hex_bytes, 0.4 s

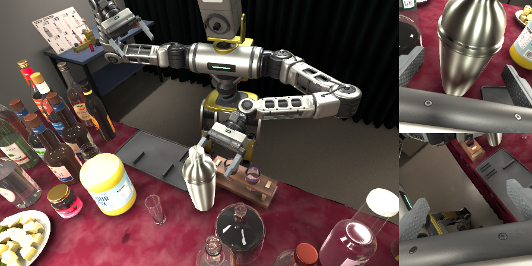R -250 330 823, 59 58 -56, -77 20 -60, 110. L -18 550 453, -59 34 -73, -77 0 63, 110. Base. Camera 694, -6 68 73, 100 9 0

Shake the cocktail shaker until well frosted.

8008008008008008000007F97F9A557F48047E4000800800800
